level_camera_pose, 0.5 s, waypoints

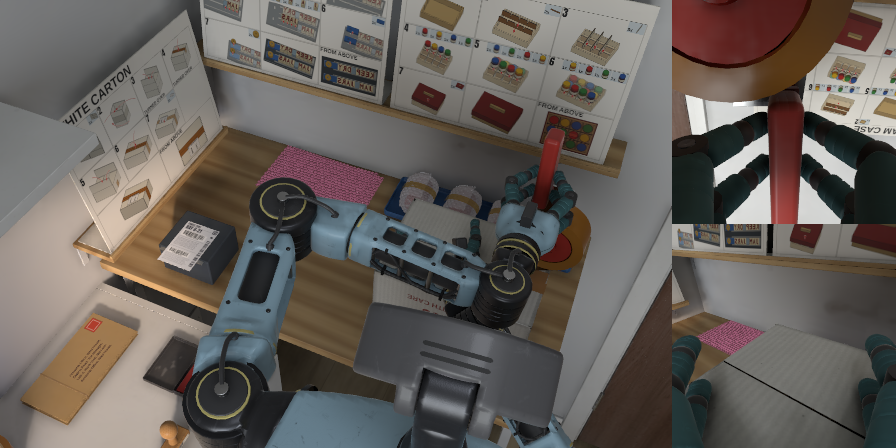R 170 899 793, -14 17 98, 99 0 14, 112, tips 19 -66 131, 19 66 131, -19 67 131, -19 -66 131. L 302 709 728, 44 -1 90, -90 5 44, 15, tips 19 16 130, 19 -15 129, -19 -15 131, -19 16 131. Base. Camera 1993, -1 74 68, 100 1 0
R543725448486517598599500514112t500500500i500500500m500500500r500500500 L575677432544499590410505544015t500500500i500500500m500500500r500500500 B500500500

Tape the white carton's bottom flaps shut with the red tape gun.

R543721443496516599600500505112t500501500m500499500r500499501 L575678432544500590410507543000t500472485i500542467m500544463r500455466
